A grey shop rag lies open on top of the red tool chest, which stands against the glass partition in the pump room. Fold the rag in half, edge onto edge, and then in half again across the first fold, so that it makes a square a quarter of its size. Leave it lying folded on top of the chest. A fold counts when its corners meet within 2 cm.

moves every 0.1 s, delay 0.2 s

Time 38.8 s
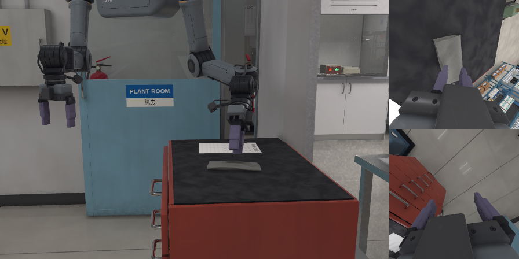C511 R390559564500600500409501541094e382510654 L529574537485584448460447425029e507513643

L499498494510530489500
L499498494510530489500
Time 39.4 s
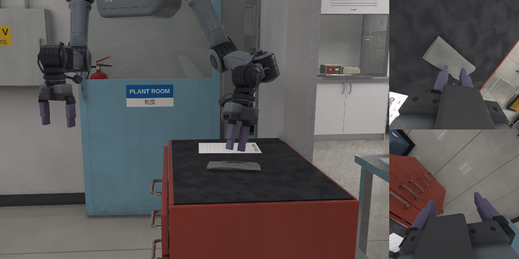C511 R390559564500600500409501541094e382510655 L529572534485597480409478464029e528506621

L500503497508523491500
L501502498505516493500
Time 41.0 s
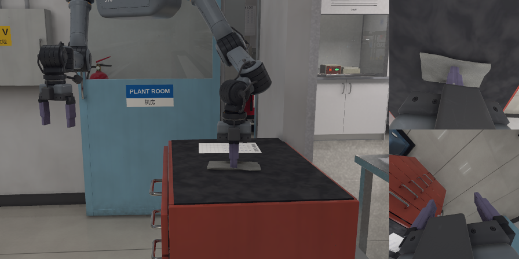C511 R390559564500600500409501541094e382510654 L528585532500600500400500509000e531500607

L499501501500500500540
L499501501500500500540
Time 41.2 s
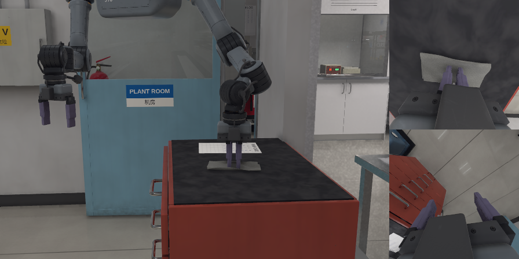C511 R390559564500600500409501541094e382510654 L528585532500600500400500509022e532500607

L500501501500500500537
hold
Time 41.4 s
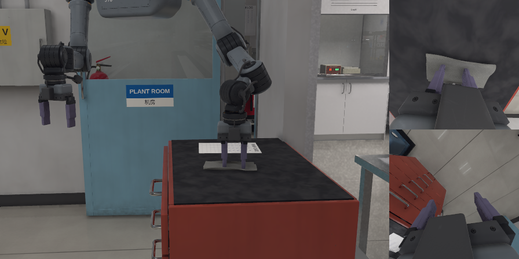C511 R390559564500600500409501541094e382510654 L528585532500600500400500509050e532500607

hold
L500500501
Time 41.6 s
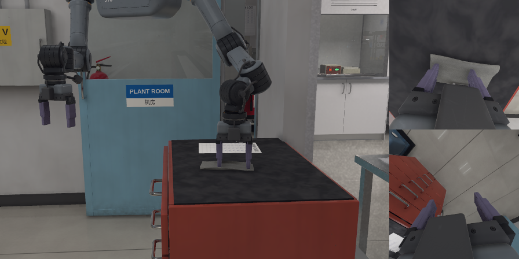C511 R390559564500600500409501541094e382510654 L528584532500600500400500509079e532500607

L501494501500500501500
L503487500
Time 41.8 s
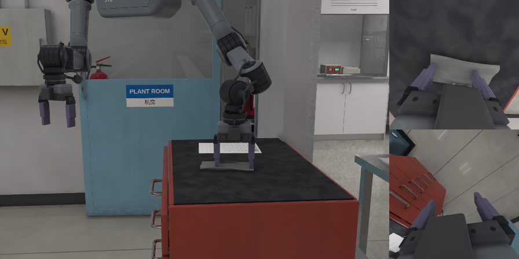C511 R390559564500600500409501541094e382510654 L528584532500600500400500509087e532500607

L511480498500500501500
L520476497500500502460
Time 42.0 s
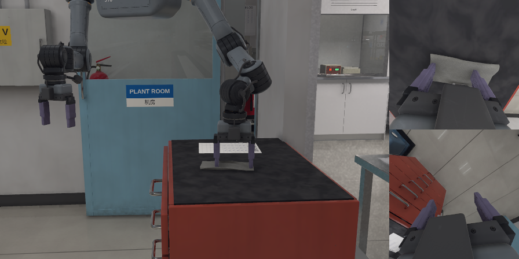C511 R390559564500600500409500541094e382510654 L528584533500600500400500509087e532500607

L527480497500500502460
L529487497501500501460
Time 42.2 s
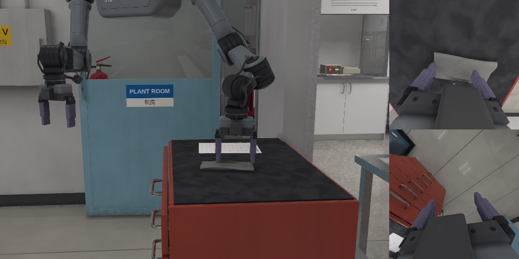C511 R390559564500600500409501541094e382510654 L530579532499600500400499509087e533500607

L524493498501500501460
L518497498500500502460
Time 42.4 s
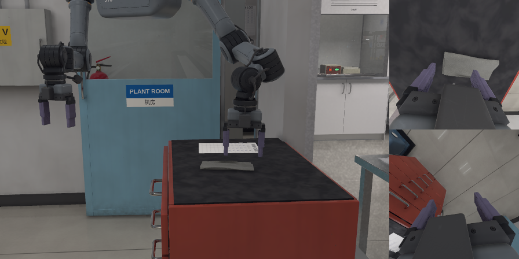C511 R390559564501600500409501541094e382510654 L536575532497600500400498509083e536497605

L509500500
L503500500
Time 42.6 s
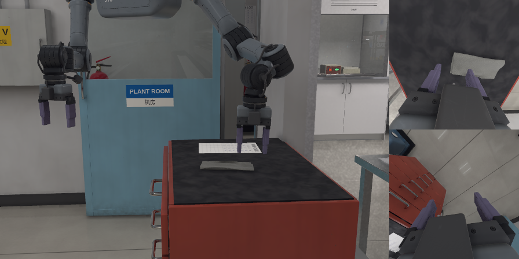C511 R390559564500600500409501541094e382510654 L542573531497600500400497509054e538495604

hold
hold
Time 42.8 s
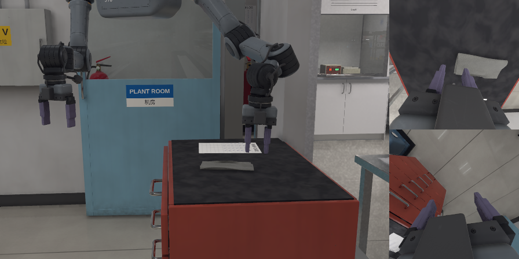C511 R390559564501600500409501541094e382510654 L544573531495600500401495509035e539494603

hold
hold
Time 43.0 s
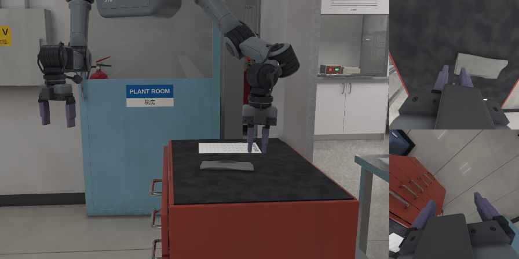C511 R390559564500600500409501541094e382510654 L544573531495600500401495509029e539494603

L492511501500499500500
L485521502500497500500
L487524503
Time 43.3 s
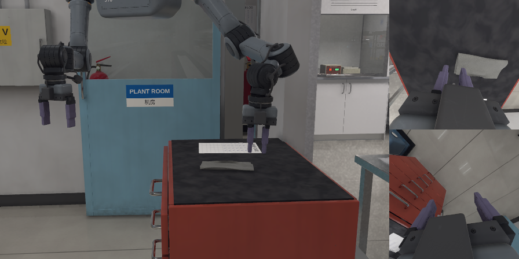C511 R390559564500600500409501541094e382510654 L544573531496600500400496509029e539494603

L495521501
L500516500
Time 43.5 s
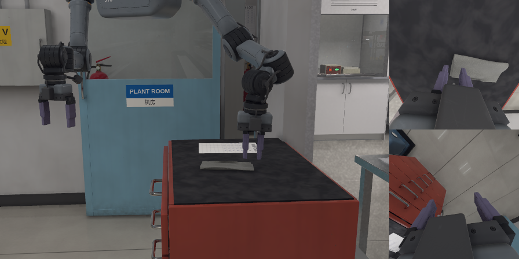C511 R390559564500600500409500541094e382510654 L540579531495600500400495507029e537496604

L500512500
hold
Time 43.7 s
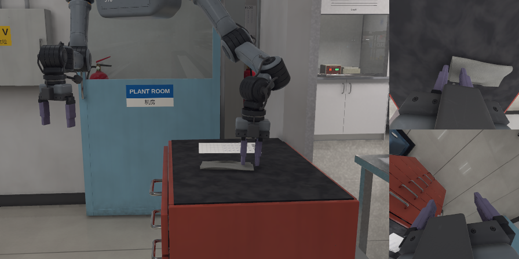C511 R390559564500600500409501541094e382510654 L540583532495600500400495506029e536497604

hold
L500503500500500500471
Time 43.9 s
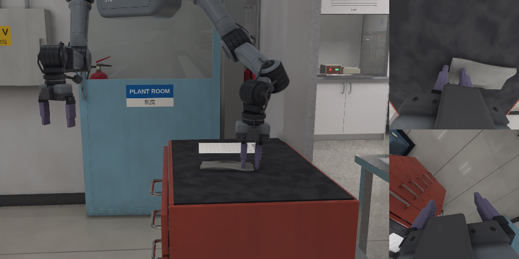C511 R390559564500600500409501541094e382510654 L540585532496600500400496506029e536497604

hold
hold
hold
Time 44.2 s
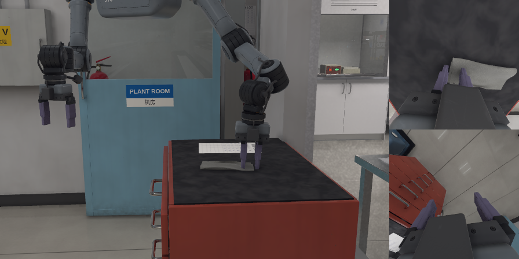C511 R390559564500600500409501541094e382510654 L540585532496600500400496506029e536497604

hold
hold
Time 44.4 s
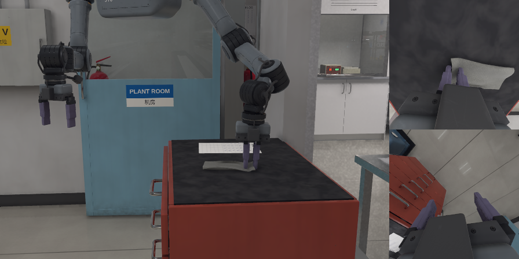C511 R390559564500600500409501541094e382510654 L540585531496600500400496506009e536497604

hold
hold
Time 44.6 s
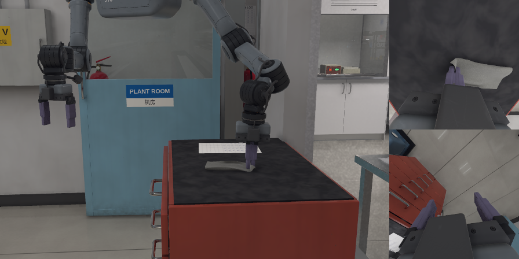C511 R390559564500600500409501541094e382510654 L540585531496600500400496506002e536497604

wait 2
L498495502500500497500
L496487502500500494500
L492478501500499489500e493507508
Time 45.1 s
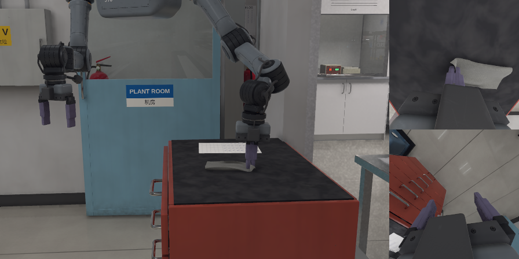C511 R390559564500600500409501541094e382510654 L540584531496600500400496506002e536497604

L487473500499499485500
L481474500499499483500e480512502
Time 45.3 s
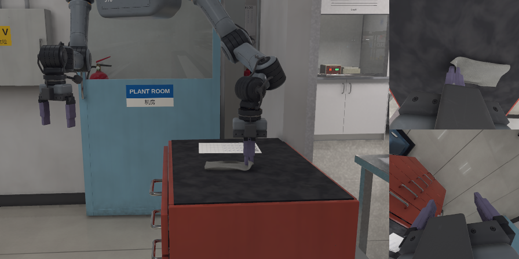C511 R390559564500600500409501541094e382510654 L539581532502600500400502506002e536497606

L477478500499500482500e467517501
L473484499499500482500e462518503
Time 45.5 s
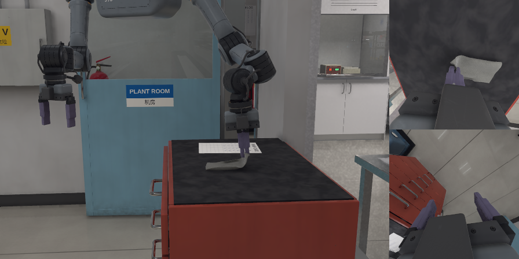C511 R390559564500600500409501541094e382509654 L535575532514599499401514505002e533500608

L471490501500499484500e470513505
L475495501500499488500e484507505
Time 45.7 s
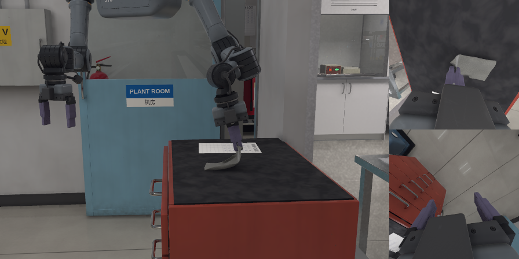C511 R390559564500600500409501541094e382510654 L530570532527596498404527505002e527503608

L482499501499500493500e494502502
L492501501499500497500e498501499
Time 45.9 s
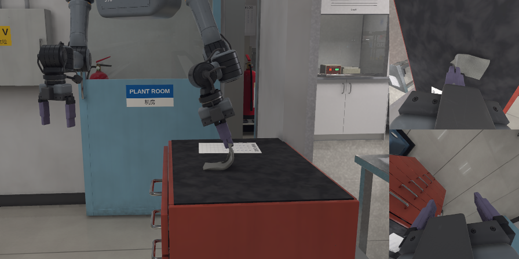C511 R390559564500600500409500541094e382509654 L523568532538593499408538504002e519506609

L498500500500500499500e499500499
hold
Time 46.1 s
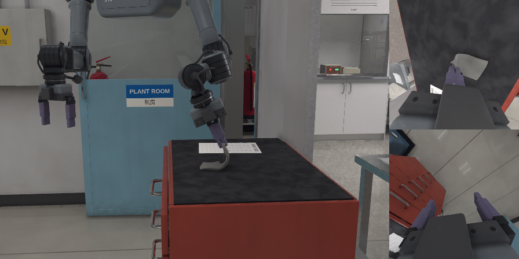C511 R390559564500600500409500541094e382509654 L520568532542591498409542504002e518507610

hold
L494501501500500499500
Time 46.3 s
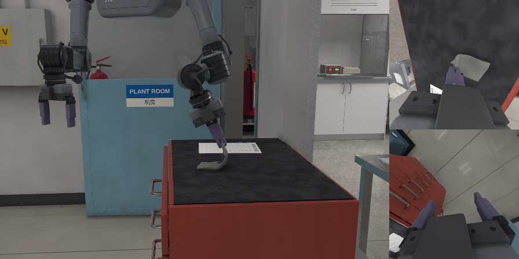C511 R390559564500600500409501541094e382510654 L520568532542591498409542504002e518507609

L488502501500501498500
L482507502500503496500
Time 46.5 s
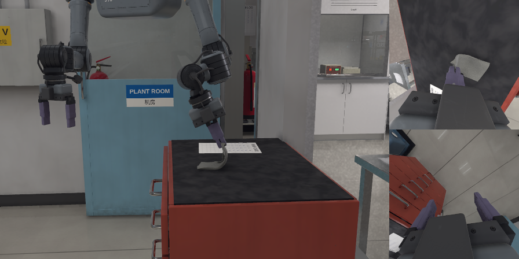C511 R390559564500600500409501541094e382509654 L520568532542591498409542504002e518507609

L479512503500503495500
L481518503499503496500
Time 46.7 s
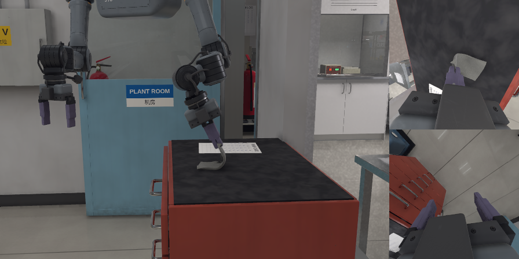C511 R390559564500600500409501541094e382509654 L516569532544590498410544505002e517507609

L486522501499503497500
L494520501500502498500
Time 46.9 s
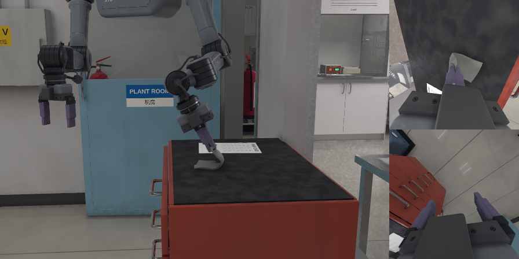C511 R390559564500600500409500541094e382509654 L511573533547588496412548507002e518507608

L497515501
L498508501
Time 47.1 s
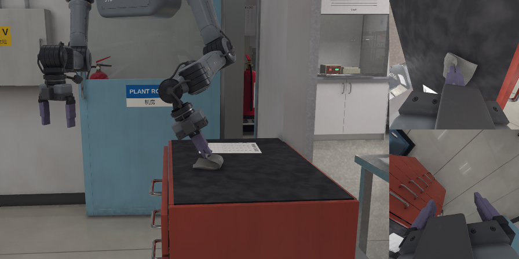C511 R390559564500600500409501541094e382509654 L509578533550587495414550509002e520505605

hold
hold
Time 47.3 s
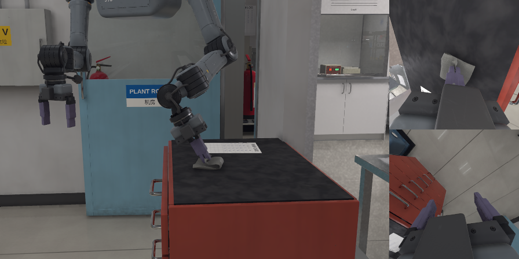C511 R390559564500600500409501541094e382509654 L509580534550587495414550509002e521503603

L500495500
L500489500500500499500
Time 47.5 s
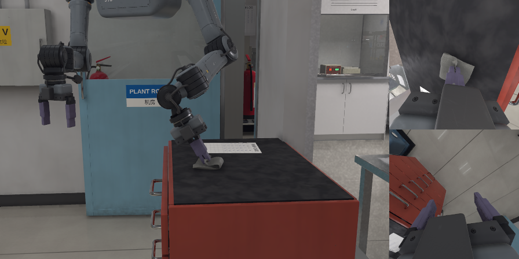C511 R390559564500600500409501541094e382509654 L509580534550587495414550509002e522503603

L501482500500500498500
L502478501500500498500
